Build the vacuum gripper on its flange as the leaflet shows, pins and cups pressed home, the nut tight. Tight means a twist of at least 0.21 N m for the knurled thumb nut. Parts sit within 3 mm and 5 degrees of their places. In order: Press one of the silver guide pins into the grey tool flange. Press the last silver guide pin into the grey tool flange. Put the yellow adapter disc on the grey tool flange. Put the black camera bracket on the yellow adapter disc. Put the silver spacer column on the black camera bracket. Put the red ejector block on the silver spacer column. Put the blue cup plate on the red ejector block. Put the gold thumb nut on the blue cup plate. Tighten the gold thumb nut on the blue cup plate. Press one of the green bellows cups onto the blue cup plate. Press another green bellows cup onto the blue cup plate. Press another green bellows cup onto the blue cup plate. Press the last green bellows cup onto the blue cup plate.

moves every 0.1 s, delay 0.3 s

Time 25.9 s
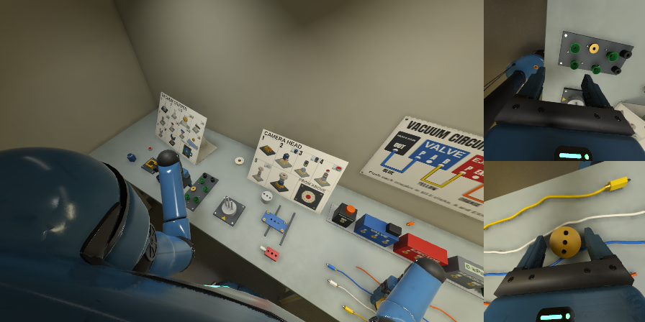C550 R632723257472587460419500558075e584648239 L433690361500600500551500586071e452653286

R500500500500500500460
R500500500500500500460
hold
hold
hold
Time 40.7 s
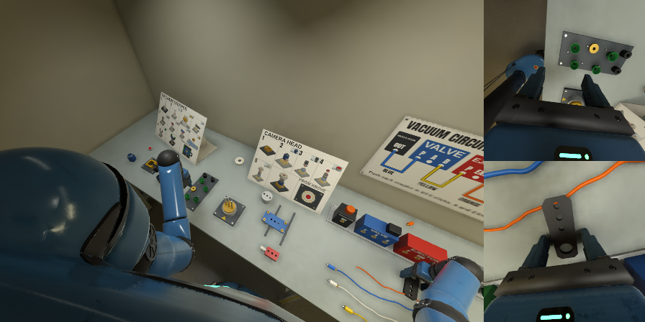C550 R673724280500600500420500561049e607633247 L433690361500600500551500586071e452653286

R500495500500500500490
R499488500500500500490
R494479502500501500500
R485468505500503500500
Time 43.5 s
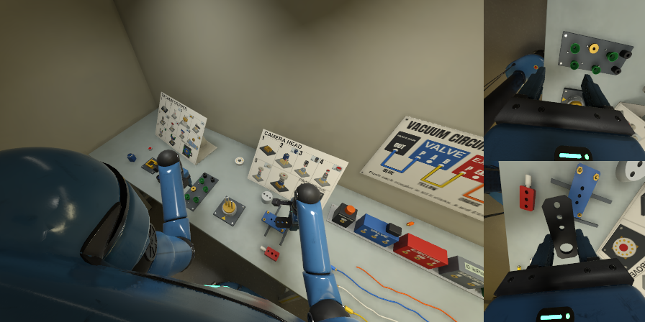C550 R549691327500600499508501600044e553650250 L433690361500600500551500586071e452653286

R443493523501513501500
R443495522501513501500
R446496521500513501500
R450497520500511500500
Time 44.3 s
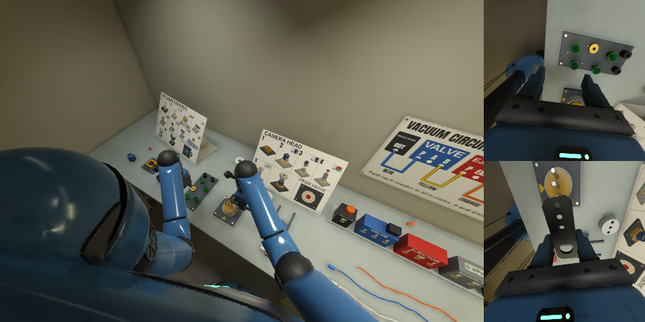C550 R499685347501600499547500588044e530632275 L433690361500600500551500586071e452653286

R500503501
R501503500
hold
R499501500
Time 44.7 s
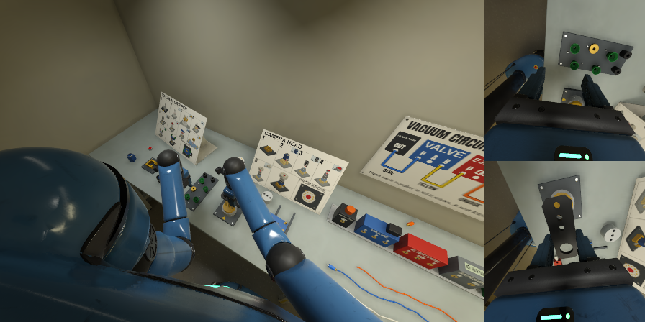C550 R493686349500600500551500586044e528630276 L433690361500600500551500586071e452653286

hold
hold
R501499499
hold
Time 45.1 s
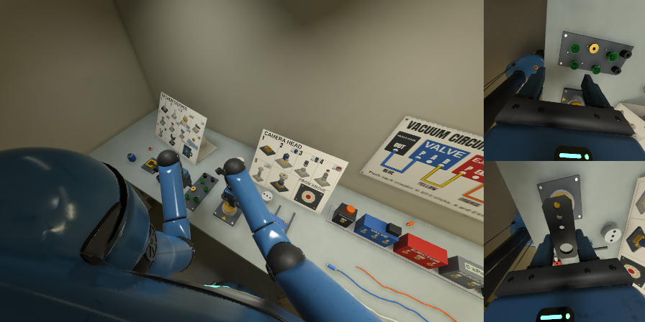C550 R493687349500600500551500586044e528630276 L433690361500600500551500586071e452653286

hold
hold
R500500500
R499502500
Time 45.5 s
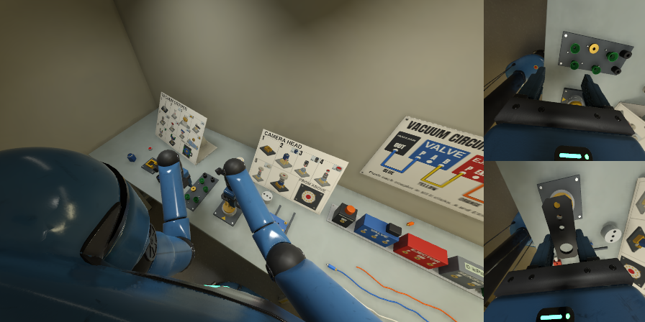C550 R493687349500600500551500586044e528631276 L433690361500600500551500586071e452653286

R499504501500501501500
R500505500
R501505500
R500505500
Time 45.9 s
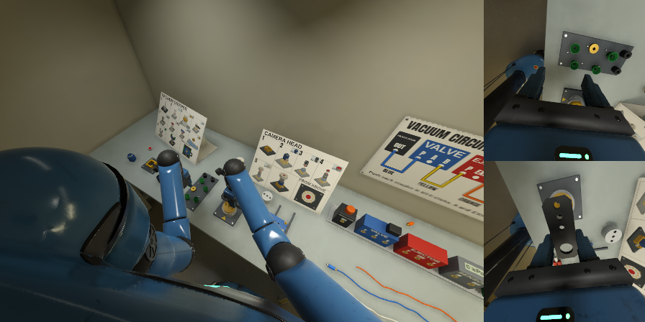C550 R493688349500600500551500586044e528630276 L433690361500600500551500586071e452653286

R500505500
R500505500
R500505499
R500504499
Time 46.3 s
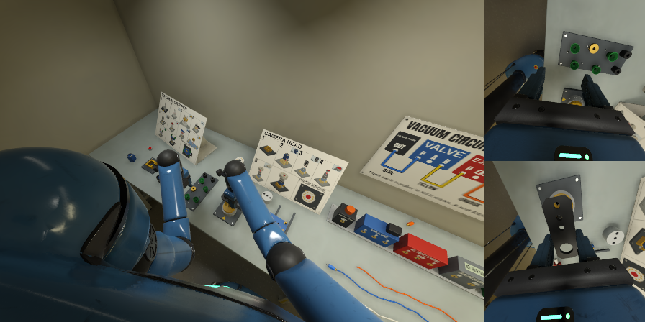C550 R493690349499600500552500586044e528630276 L433690361500600500551500586071e452653286

R500505500
R500505500
R500505500
R500505499
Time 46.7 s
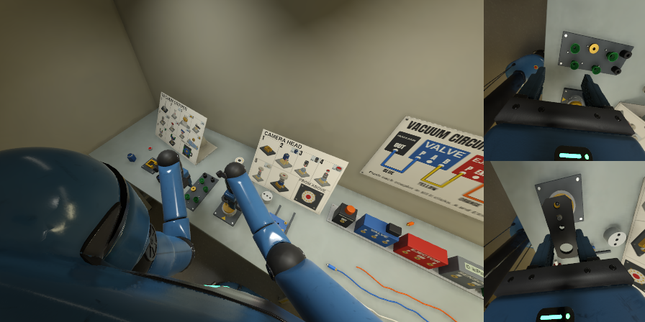C550 R493693349499600500552500586044e528630276 L433690361500600500551500586071e452653286

R500504500
R500502500
hold
hold
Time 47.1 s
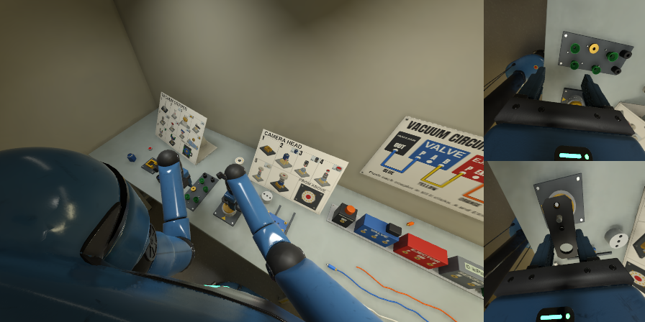C550 R493695349499600500552500586044e528630277 L433690361500600500551500586071e452653286

R500508499
R500517499
R500520500
R501521500
R500521500
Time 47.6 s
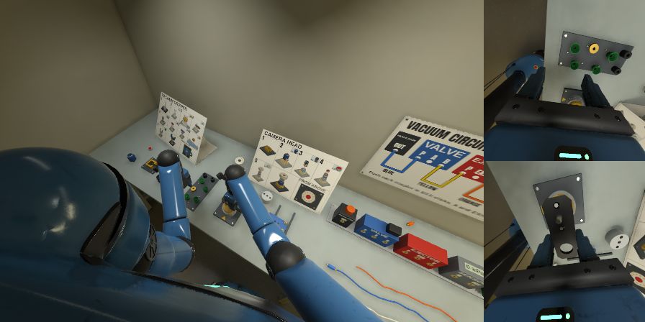C550 R493697349499600500552500586044e528630277 L433690361500600500551500586071e452653286

R500520499
R500515499
R500510500
R500505500
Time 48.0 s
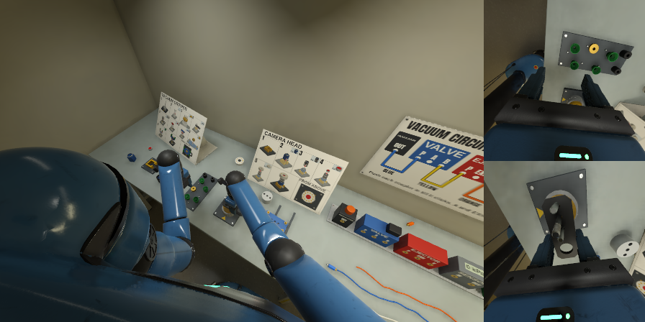C550 R493707349499600500552500586044e527628279 L433690361500600500551500586071e452653286

hold
R501500499
hold
hold
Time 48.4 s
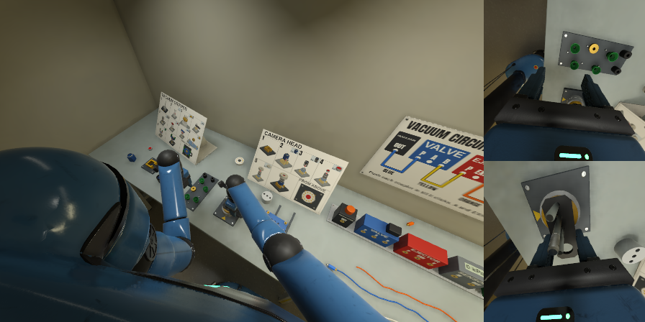C550 R493712349499600500552500586044e526625281 L433690361500600500551500586071e452653286

R500500499500500500515
R500500499500500500510
hold
hold
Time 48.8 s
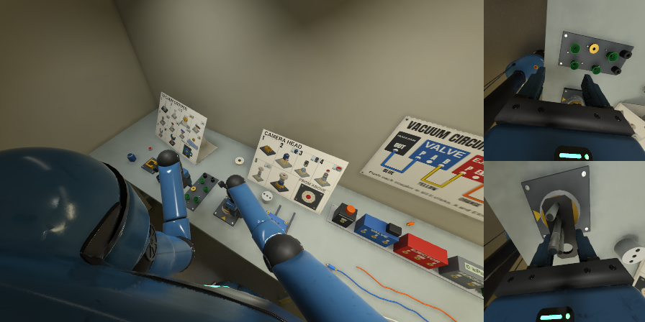C550 R493712349499600501552500586044e526626280 L433690361500600500551500586071e452653286

hold
hold
R501499500 L501500500
R504494499500499500500 L507501502
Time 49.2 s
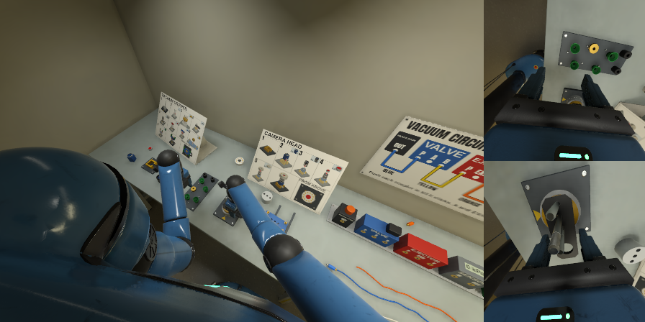C550 R493712349499600500552500586054e526626280 L433690361500600500551500586071e452653286

R510489496500497500500 L515502506
R524489489500494500500 L526504511500501500500
R538491481500492500500 L537506515500502500500
R549492475500490500500 L546508518500502500500
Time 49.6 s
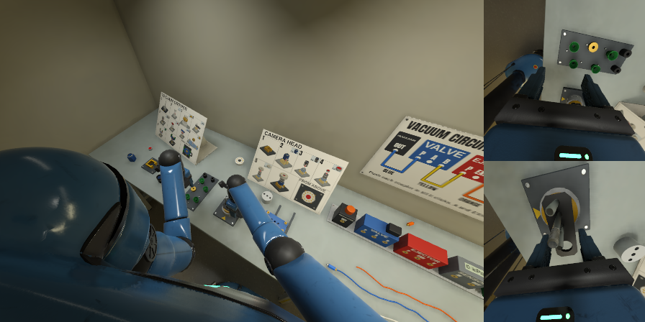C550 R494710348499600500551500586054e527627279 L435690362500600500551500586071e453653286

R556492472500488499500 L552509520500502500500
R558492472499487499500 L554510520501502500500
R557492472499487500500 L555510520501502499500
R557492472500487500500 L555510517500503499500
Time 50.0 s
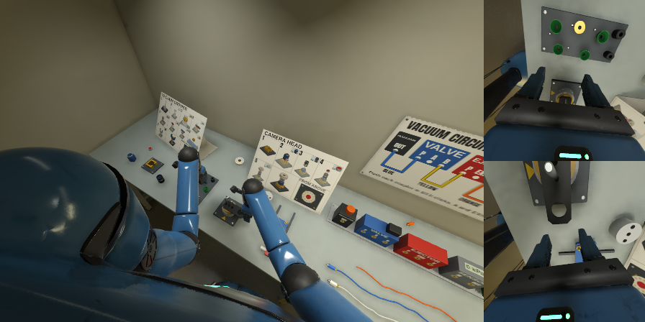C550 R515705338499600501536499593054e541644262 L455694370500600499554501584071e457651292

R557492471500487499500 L556510512
R557491471499488499500 L558510506501502500500
R557491472499488499500 L558509500501502499500
R558491472499487499500 L557509495500502499500
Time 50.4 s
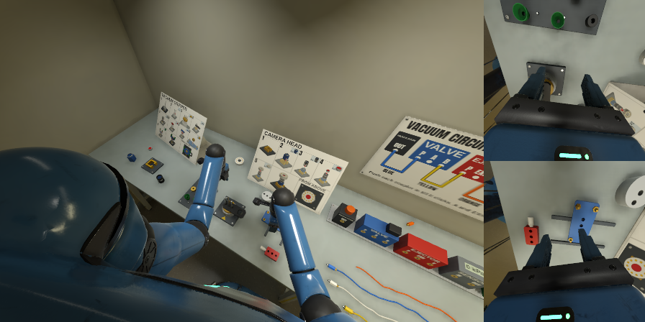C550 R540701326499600501517499598054e551651246 L479699377500600499556501583071e464648300

R558492472500487499500 L557510492500503499500
R557492472500487499500 L557510490
R557491472499487499500 L556509488500502500500
R558491472499487499500 L552508489500502500500
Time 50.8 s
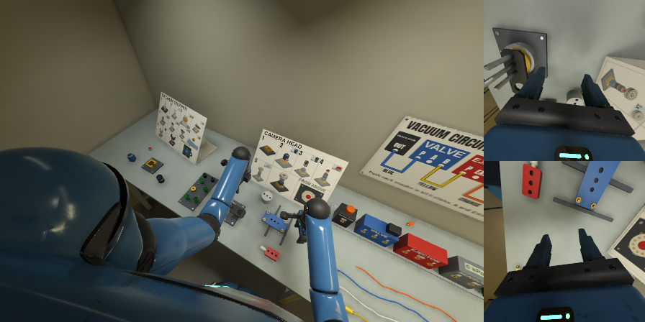C550 R565697314499600501498499600054e556654236 L505703376500600500560500580071e473646303

R557491472500488499500 L545508491500502499500
R553492474500489499500 L531509494
R547493477499490499500 L516509497
R535494483499492499500 L505506499
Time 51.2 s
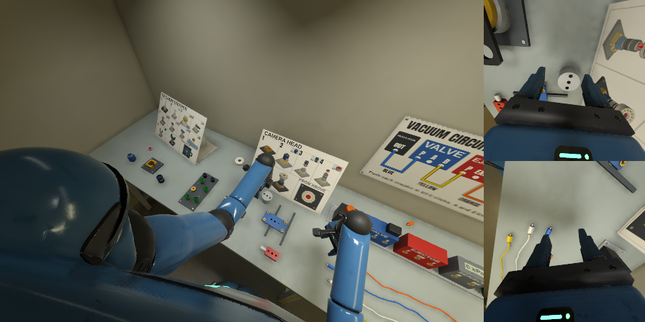C550 R590693302499600501479499598054e559654231 L528708372499600499562501579071e484642306

R522496489499495499500 L501503500
R511498495500497499500
R504499499500499499500
hold
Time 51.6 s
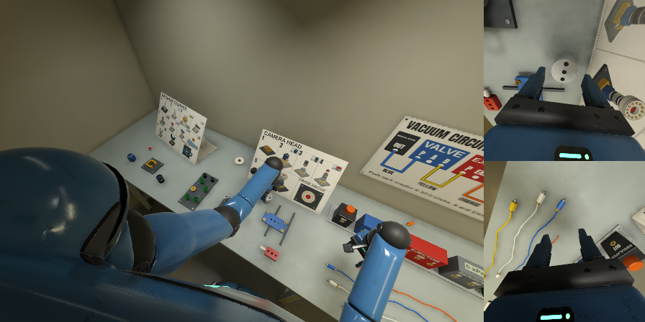C550 R605691295499600500469499595054e561654231 L532710371500600500562500579071e486640307

R500500500
hold
L499505500501501500500
L499512500501502500500
L499519499500502500500
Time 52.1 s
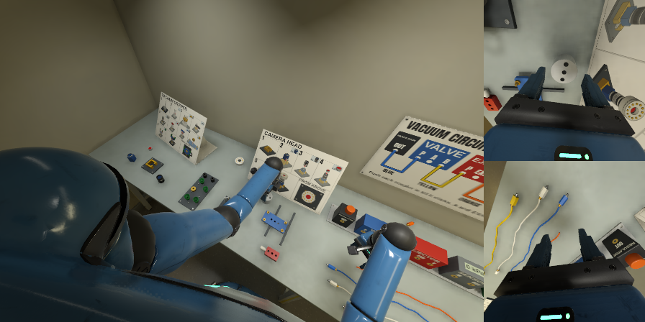C550 R607691294500600500467500594054e562654231 L532711371500600500562500578071e486640307

L499523500500502500500
L499520500
L500513500
L500507500
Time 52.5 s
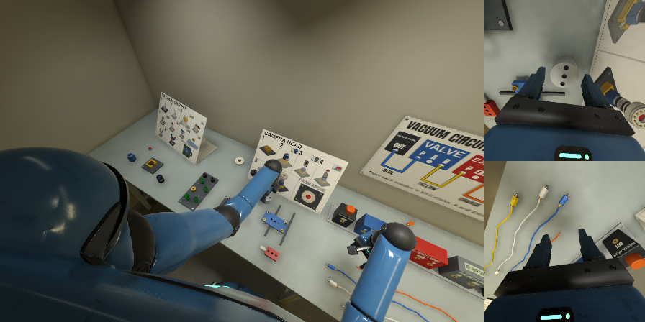C550 R607691294500600500467500594054e562654231 L532716371500600500564500577071e486640307

L500503500
L500501500
hold
hold
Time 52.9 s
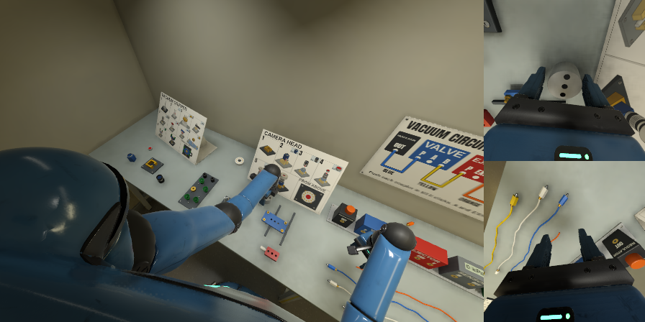C550 R607691294500600500467500594054e562654231 L532723371500600500564500576071e488638309

L500500500500500500460
L500500500500500500460
L500499500500500500460
hold
L500500499500500500460
L500500500500500500490
